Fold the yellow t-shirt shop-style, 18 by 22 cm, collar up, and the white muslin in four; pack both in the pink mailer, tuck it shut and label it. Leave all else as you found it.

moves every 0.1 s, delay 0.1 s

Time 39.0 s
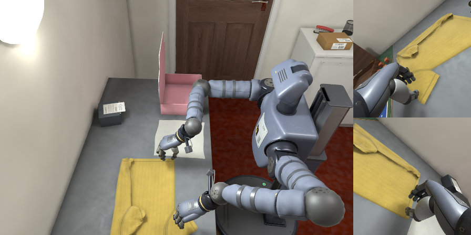C545 R490754435500600500400500502025t515527624i521567626m504567625r488567622l472569610e530715514 L510753363500600500600500505025t514473624i521433625m504433625r488432622l472431609e592661327

R505515504 L506516495500506500500
R503515503 L505516496
R502514501 L503515497500501500500
R501512500 L502513498
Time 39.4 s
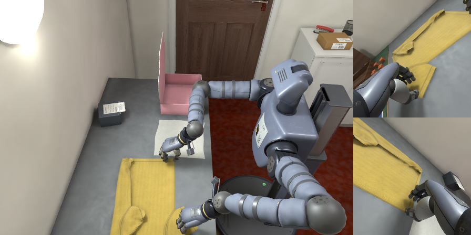C545 R492760437500600500400500502025t515527624i521567626m504567625r488567622l472569610e531719517 L513760361500600500600500498025t514473624i521433625m504433625r488432622l472431609e594666324

R501510500 L501511499
R501506501 L501506500
hold
hold
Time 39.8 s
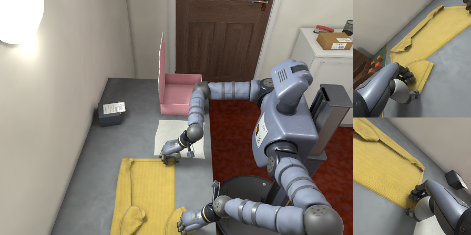C545 R493764437500600500400500502025t515527624i521567626m504567625r488567622l472569610e531721517 L514764360500600500600500497025t514473624i521433625m504433625r488432622l472431609e593671321

hold
R500500500 L500500500
R500502500 L500501500
R500503500 L500502500
R500503500
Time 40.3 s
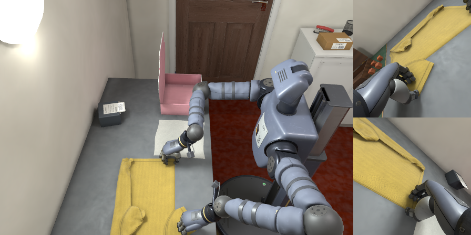C545 R493765437500600500400500502025t515527624i521567626m504567625r488567622l472569610e531722517 L514765360500600500600500497025t514473624i521433625m504433625r488432622l472431609e593671321

R500504500 L500501500
L500502500
Rt500503500i500498500m500499500r500494500l500494500 L499502500t501497500r500505500l500505500
R499503500t501510498i500495499m500498500 L498502500t501491498i500504499m500502499
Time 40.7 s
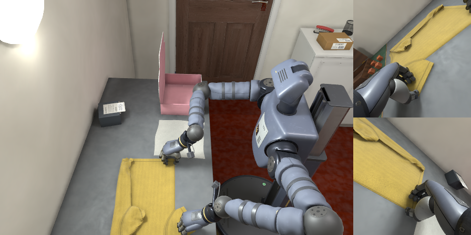C545 R493765437499600499400499502024t515527624i521566625m504566625r488567622l472569610e531722517 L514765360500600500600500497025t514473624i521433625m504433625r488432622l472431609e593672320

R498503500t501516496i500492498m501496499 L498502500t502485496i500507498m500504499
R498503500t501516495i499491498m501496499r500498500l501497500 L498502500t501485495i500507498m500504499r500502500
R498503500m500496499r500498500 L498502500t501490497l500501500
Ri500495499r500498500l500497500 L498502500i500503500m500502500r500502500l500502500
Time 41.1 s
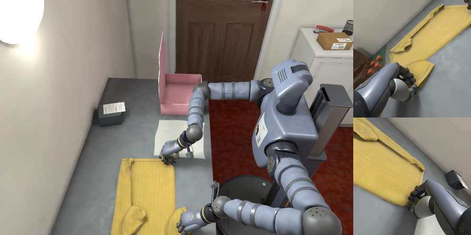C545 R492765437499600500400499502003t516543621i521559624m504562624r488561622l472563610e531722517 L513765360500600500600500497005t516458620i521440623m504437624r488437622l472435609e592673320

R498502500t501505499m500498500r500498500 L497502500i500503500
Ri500496499m500498500r500498500 L497502500t500498500m500501501r500502500l500502500
R498503500i500496499m500498500l500498500 L497502500t500496500i500503500m500501501r500502500l500502500
R497503500t500506498i500495499m500497500r500498500 L497502500t500495499m500501501r500502500l500502500
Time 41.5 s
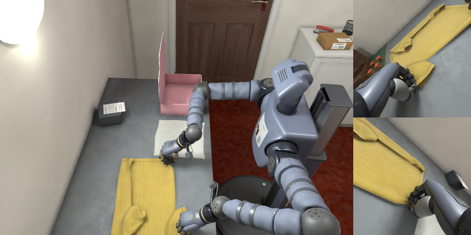C545 R491765437500600499400500502001t516543621i521558624m504560624r488558622l472560610e531722517 L512765360500600500600500497002t516458621i521442623m504440623r488440622l472438609e591673320

R497503500l500498500 L497503500t500494498i500503499m500501500r500502500l500502500
R497504500t500507498 L497503500t500493498i500504499m500502500r500503500l500503500
R497504500t500508497i499495498r500499500l500498500
Rm500498500r500499500 L498503499
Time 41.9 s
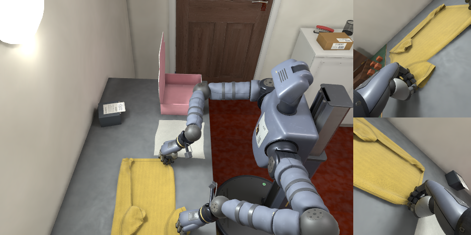C545 R490765437499600499400499502000t516542622i521556624m504558624r488556622l472558610e531722517 L511765360500600500600500498000t516457621i521443623m504442623r488443622l472441609e591674320

Rt501509497i499494499r500498500 Lt501492497i499505499m500501500r500501500
L499502500r500501500l500501500
Lm500501500
R500505500t501511496i500493498m500497499r500499500l500499500 Lt501491497i500505499r500501500
Rl500498500 Lm500501500l500501500
R500505501501500499500r500499500 Lm500501500r500501500
Lt501490496i500506498m500501500r500501500l500501500
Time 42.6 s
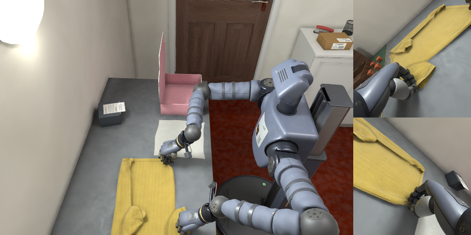C545 R490765437499600499400499502000t516542622i521556625m504556624r488554622l472555610e531722516 L511765360500600500600500498000t516458622i521443624m504444623r488445622l472443609e590674320

L499501499m500501500r500501500
R499503500 L499497500500500499500
R499501500500500498500 L498493500m500501500r500501500
R499499501 L497489499500500499500l500501500
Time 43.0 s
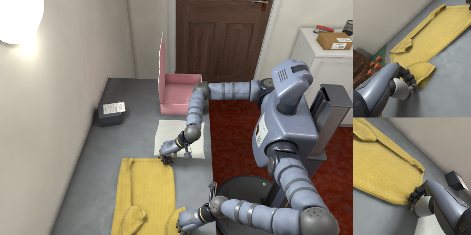C545 R490765437500600500400500502000t516542623i521556625m504556624r488553622l472555610e531722516 L511764360500600500600500498000t516457622i521443624m504445623r488446622l472444609e590673320

R499497501 L497487500
R499495501500500499500t501511496r500499500 L497485501500500499500i499507498
R499494500500500498500i500492497m500498500 L496485500
R498493500l500499500 L494485500500500498500
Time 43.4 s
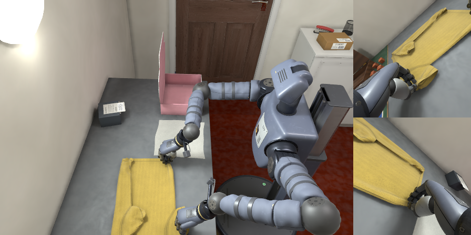C545 R489764437502600500400502502000t515544622i521557625m504555623r488553622l472555610e531721516 L509759360502600500600498498000t516457622i521443624m504445623r488446622l472445609e590667324

R497493500500500498500t502510496 L493484500m500501500
R497494501500500498500i499491497m500498500r500499500 L492483500500500498500e496482515
R497495501500499498500 L491484500500500497500e495485513
R496495500500499498500 L489484500500500497500t501490497r500501500
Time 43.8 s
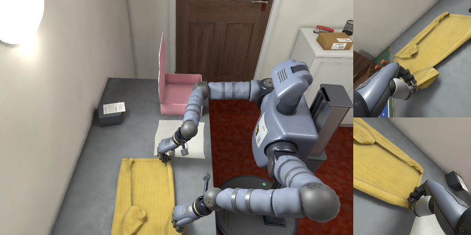C545 R488761437505600500400505502000t514546621i522556625m504553624r488552622l472554610e531720516 L506752360505600500600495498000t515457622i521443625m504446624r488446622l472445609e589659330

R496495500500499497500i499491497l501499500 L487485500500500497500
R495495500500499497500t502509497 L485486500500500497500i500508498l501501500
R494495500500499497500 L483487501500500497500t501490496m500502500r500501500
R494495500500499497500r500499500 L482487501500500497500t501489496
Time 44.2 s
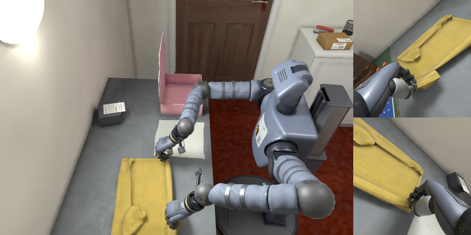C545 R486759437509600500400509501000t514548621i521554625m504553624r488551622l473553610e530718515 L500745360510600500599490498000t516456622i521442625m504446624r488447622l472445609e586658331

R494496500500499497500i499492497m500498499l500499500 L481488501500500496500i499509497r500501500l500501500
R494497500500499497500t503508497i499492497 L479490501500500496500i499510497m500502499r500501500l500502500
R495498500500499498500m501497499 L484494500500500497500t501489495r500501500
Rl500501500 Lr500501500
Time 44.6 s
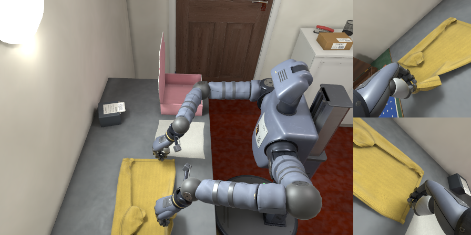C545 R484757437514599500401514499000t514548621i521554625m504554624r488550622l473552610e530717513 L492740360516599500599484498000t515456623i521443626m504447624r488448622l473447609e579660332

R500499501 L500499500m500502499
hold
R500500500t501500500i500496499m500499500
Rt501495501i500499500m499501500
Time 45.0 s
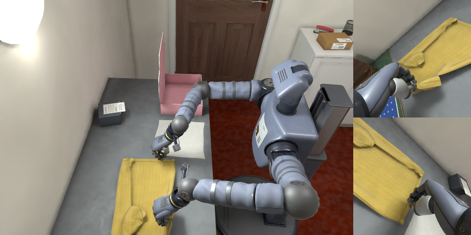C545 R484757437514599500401514499000t514548621i521554625m504554625r488550622l473553610e530717513 L491740360516599500599484498000t515455622i521442626m504448623r488449622l473447609e578660332

Rt501495501 Lt502490496
R502499499500500501500t501496501i500499500r500501500
R505498497500500502500t501495501i500501500m500501500r500503500l500503500 Li499511496
R506497496500501503500t500492501i500504500m500503500r500507500l500505500
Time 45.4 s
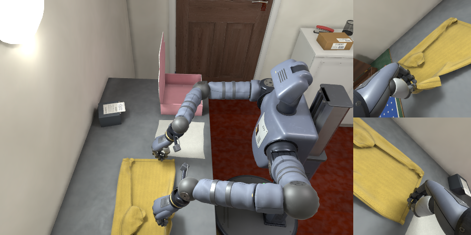C545 R484756437513599500401513499000t514543622i521554626m504554625r488551622l473553610e530717513 L491740360516599500599484498000t515454622i521442626m504448623r488449622l473447609e578660332

R506496495500501504500t500494501i500503500l500505500
R507496494500500505500t500493501i500506500m500505500r500508500l500506500
R508497493500500506500t501497501i500502500m500503501r500504500
R508497493500501506500t500495501i500505500m500506501r500506500l500507500
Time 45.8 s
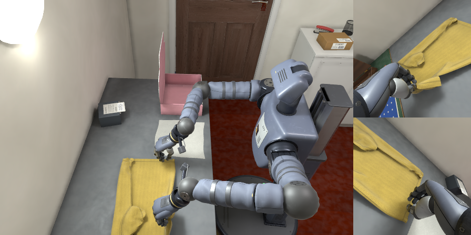C545 R487755434506600500400506500009t515535624i521559625m504559625r488559621l473560610e530716512 L491740360516599500599484498000t515454622i521442626m504448623r488449622l473447609e578660332

R508497492500501506500t500499500i500501500m500502500r500502500l500503500
R508498491500501506500t500494500i500506500m500506500r500506500l500506500
R508498491500501507500t500498500i500502500m500501500r500502500l500502500
R508498491500501507500t500493500i500507500m500507500r500507500l500507500
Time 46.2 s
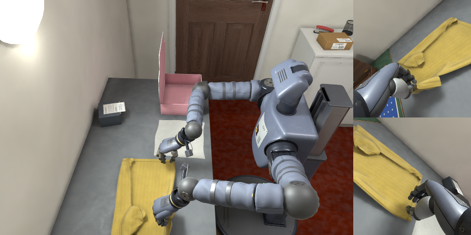C545 R490754431497600500400497501018t515530624i521563625m504564625r488564622l473566610e530716511 L491740360516599500599484498000t515454622i521442626m504448623r488449622l473447609e578660332

R508499490500501507500t500498500i500502500m500502500r500502500l500502500
R508501488500501507500t500492500i500507500m500507500r500507500l500507500e499492490
R508502486501500508500t500498500i500502500m500502500r500502500l500501500e499486488
R507503485501500508500t500492500i500507500m500507500r500507500l500507500e499488486
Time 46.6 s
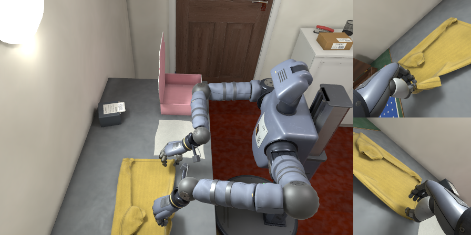C545 R493754426485599500401485503030t515525624i521569625m504569625r488570622l473572610e530715507 L491740360516599500599484498000t515454622i521442626m504448623r488449622l473447609e578660332

R507504485500500507500t500498500i500502500m500502500r500501500l500501500
R507505486500500507500t500493500i500507500m500507500r500507500l500507499
R506505488500500507500t500499500i500501500m501502500r500501500l500501499
R504506490500500507500t500494500i500506500m501506500r500506500l500507500
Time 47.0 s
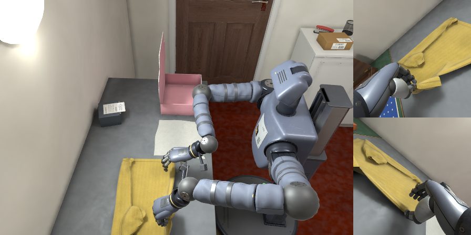C545 R495756420474597501403474502041t515519624i521575626m504575625r488576622l472577609e530712501 L491740360516599500599484498000t515454622i521442626m504448623r488449622l473447609e578661332

R502507493500500506500e501508491
R501509494500500504500m500503500l500504500e501513495
R500511496500500502500e502517494
R500510497e502517496
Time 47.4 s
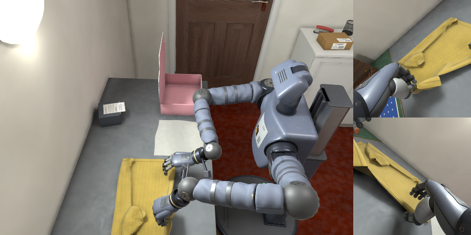C545 R496759416467594501406467502049t514515624i521579625m504579625r488580622l472582609e530716497 L491740360516599500599484498000t515454622i521442626m504448623r488449622l473447609e578660332

R501509499500500501500t501501500i500499500m500499500r500499500l500499500e502514497
R499507500l500498500e501509500
R497503500l500499500
R495501501t500503500i500499500r500497500l500497500
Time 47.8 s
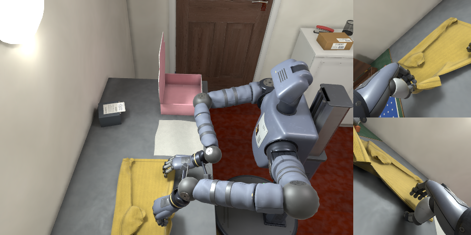C545 R496763416466594501406466502048t515516624i521579625m504578625r488579622l472581609e531722496 L491740360516599500599484498000t515454622i521442626m504448623r488449622l473447609e577660332

R494501501t500508499i500496499m500498499r500495500l500495500
R493501501t501513498i499493499m500496499
R493501501t501516497i499491499m500495499r500495500l500496500
R494501501t501510499m500496500r500496500l500496500
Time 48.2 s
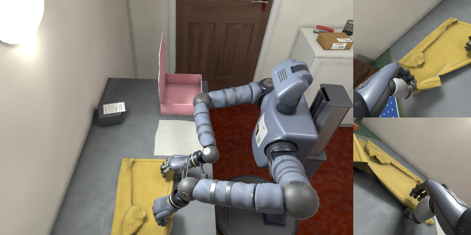C545 R493763416466594501406466502034t516525623i521573625m504576625r488574622l472576609e531722496 L491740360516599500599484498000t515454622i521442626m504448623r488449622l473447609e578660332

R494501501t499496502i500499501m500498501e501506501
R494501501i501500501m500497501r500498500e501507501
R495501501t499495501i501501500m500501500r500496500l500497500
Rt500505499i500497499m500499499r500496500l500496500
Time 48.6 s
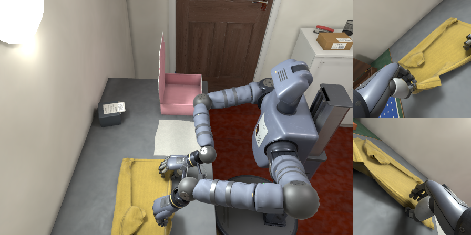C545 R490763416466594501406466502030t515526624i521570625m504572625r488571622l472572609e531724497 L491740360516599500599484498000t515454622i521442626m504448623r488449622l473447609e578660332

Rt501512498i500495499m500498499
R499500500t501514497i500493499m500496500
Rt501511497m500497500r500499500
Rt499489502i500504501m500499501r500503500l500503500
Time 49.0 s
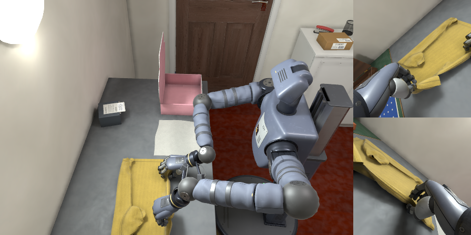C545 R490764416466594501406466502014t516538622i521564624m504570625r488567622l472569609e531724497 L491740360516599500599484498000t515454622i521442626m504448623r488449622l473447609e578660332

hold
hold
hold
Rt500497501
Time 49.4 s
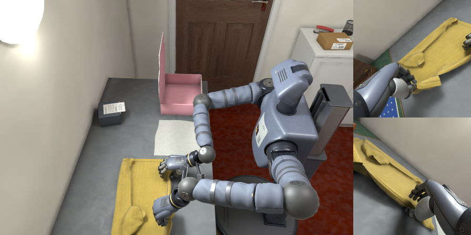C545 R490763416466594501406466502028t515526624i521569625m504569625r488570622l472572609e531724497 L491740360516599500599484498000t515454622i521442626m504448623r488449622l473447609e578660332

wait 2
R500501505t501500500r500497500l500497500
R500501510t500501500i500497500m500497500
R499501513t500504499i500499500m500499500r500495500l501495500
R499501512t500509498i500496499m500498499r500496500
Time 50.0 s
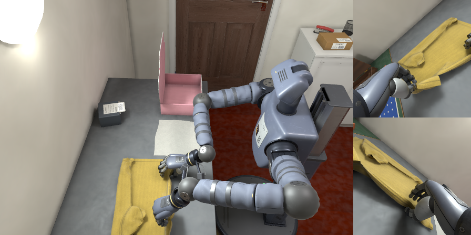C545 R490763418466594501406466502027t516527624i521568625m504569625r488568622l472570609e531724499 L491740360516599500599484498000t515454622i521442626m504448623r488449622l473447609e578660332

R499501512t500514497i500494499m500497499r500496500l500497500
R500501510t501514496i500493498m500496498l500498500
R500500507t501510497i500494499m500496499l500498500
R500500502t499492502i500503501m500501501r500499500l500498500
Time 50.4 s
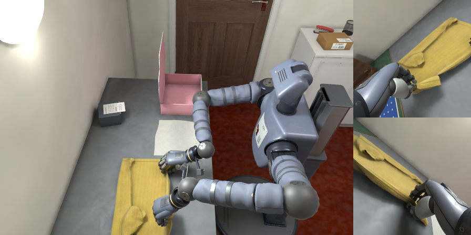C545 R489764423466594501406466502009t516540621i521562624m504565624r488563622l472566609e531724504 L491740360516599500599484498000t515454622i521442626m504448623r488449622l473447609e578660332

Rt498486504m500501502r500502500l500502500
Rt498489504i500502502m500499502r500501500l500501500
Rt500501500i500499500m499500500r500498500l500498500
Rt501511497i500494498m500498498r500496500l500496500
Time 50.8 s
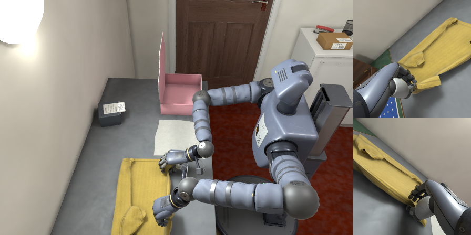C545 R489764424466594501406466502018t515532624i521564625m504565626r488564622l472566609e531724504 L491740360516599500599484498000t515454622i521442626m504448623r488449622l473447609e578660332

Rt500498501i500499500m500499500r499500500l500501500
Rt500497502i500499501m500497501r499500500l501500500
R500499500t500498501i500501501m500500501r500498500l500498500
Rt500501500i500498500m500497500
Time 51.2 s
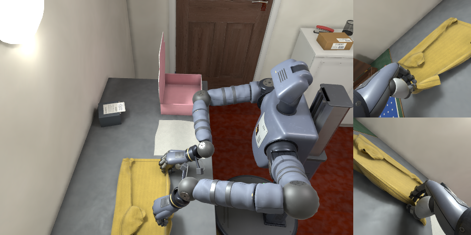C545 R489764424466594501406466502013t515534624i521561625m504563625r487562622l473564609e531724504 L491740360516599500599484498000t515454622i521442626m504448623r488449622l473447609e578660332

Rt500504499m500498499r500494500l500494500
Rt500508498i500495499m500497499r500496500l500496500
Rt500501500i500499500m500499500r500497500l500497500
Rt500505498i500497499m500498499r500498500
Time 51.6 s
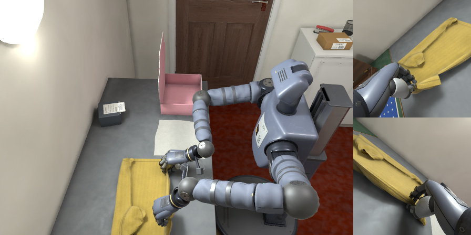C545 R489764424466594501406466502007t515538623i521559625m504560625r487557622l472558609e531724504 L491740360516599500599484498000t515454622i521442626m504448623r488449622l473447609e578660332

Rt500497501i500501500m500501500l500499500
Rt500504499i500497499m500499499
R500499501t501509497i499495498m500497499
Rt501513495i499493498
hold
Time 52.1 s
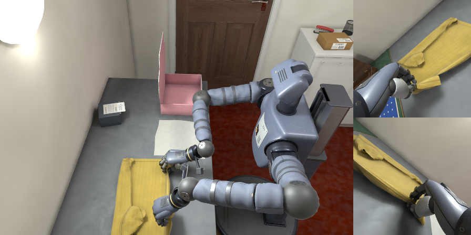C545 R489764424466594501406466502001t515541623i521556624m504558624r487555622l472557609e531724504 L491740360516599500599484498000t515454622i521442626m504448623r488449622l473447609e578660332

Rl500499500
Ri500493498m500497499r500499500
hold
Rt502511496
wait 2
R500498500500500499500i499492497m500497499l500499500 L497498500500500499500
R499496500500500497500 L494497501500500498500
R498494500500500496500 L492496501500500498500
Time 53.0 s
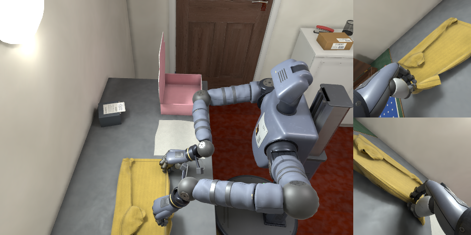C545 R489763424467594501406467502000t515542622i521557625m504558624r487554622l472556609e531724504 L491740360517599500599483498000t515454622i521442626m504448623r488449622l473447609e577660332

R498494500500500496500r500499500 L491496501500500498500
R498494500500500496500 L490496501499500498500
R498494500500500495500 L489497500499500498500
R497494500499500495500t502512496 L488497500500500498500
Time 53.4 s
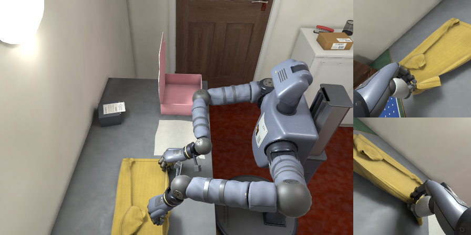C545 R488761424472596501404472502001t515542623i520557625m504558624r487553622l472555609e530723504 L487738360520598500598480498000t515454622i521442626m504448623r488449622l473447609e573660334

R496494500499500495500e499493501 L487498501500500498500
R496494501500500494500e499490500 L486499501500500498500
R496493500500499494500m501496499e499488500 L486499501500500498500
R495494500500499494500t502512495e499488500 L485499501500500498500
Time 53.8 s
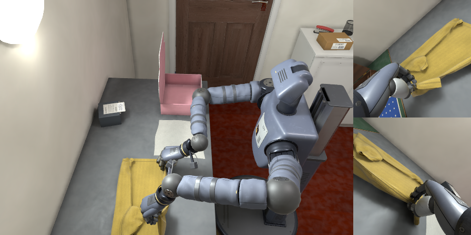C545 R487758424481598501402481503000t515542623i520557625m504558624r487553622l472555609e530720504 L481737360523597499597477498000t515454622i521442626m504448623r488449622l473447609e567661336

R494494501500499493500e499488500 L485500501500500497500
R493494501500499493500l500499500e499486500 L485502500500500497500
R493494500500499494500e499486497 L485504501500500497500
R493494500500499494500e500489498 L485505501500500497500e482510507
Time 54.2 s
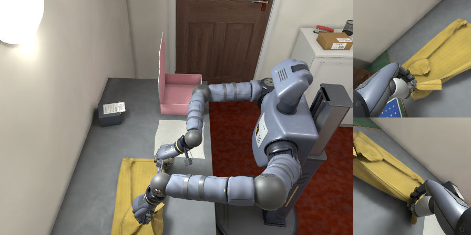C545 R485756424491600500400491501000t515542623i520557625m505557625r487553622l472555609e530714504 L475737361527596499596473498000t515454622i521442626m504448623r488449622l473447609e559663339

R493495500499498493500e500491498 L485505501500500498500e482512504
R492497500499498493500e500494497 L485507500500500498500e483512505
R492498501500499493500 L486508500500500497500e483510508
R492499501500499493500 L486508501499500497500e483509510
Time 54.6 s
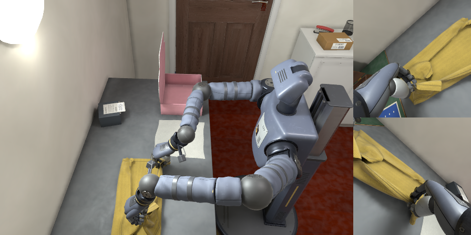C545 R482754424501600500400501499000t515542623i520557625m505557625r487553622l472554609e530710503 L468740361532595500595468498000t515454622i521442626m504448623r488449622l473447609e552667342

R491499501500498494500e500494494 L487509501499500497500e483509510
R491500500500498494500e500491492 L487509501500500498500
R491499500500499494500e500492490 L488510500500500498500
R490500500500499494500 L490510500500500498500
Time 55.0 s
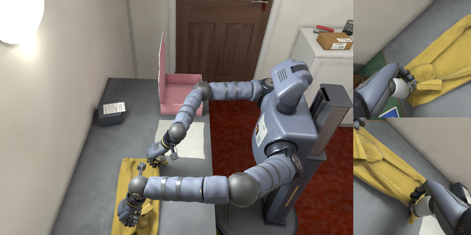C545 R479754424511599500401511496000t515542623i520557625m505557625r487553622l472554609e530708500 L462744361536593499593464498000t515454622i521442626m504448623r488449622l473447609e544671346

R489501501500499494500 L491511500500500498500
R489503501500499495500 L491510501500500498500
R489505501500499495500 L492510501500500498500
R490506500500499495500 L493510500500500498500
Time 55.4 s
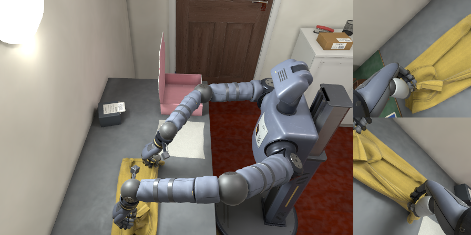C545 R474754424520598501402520495000t515542623i520557625m505557625r487553622l472554609e530708495 L458749361539592499592461498000t515455622i521442626m504448623r488449622l473447609e538676350

R490506500501500496500 L494510500
R491507500501500496500 L495510500
R492508501500500496500 L496508500
R494509501500500497500 L497507500500500499500
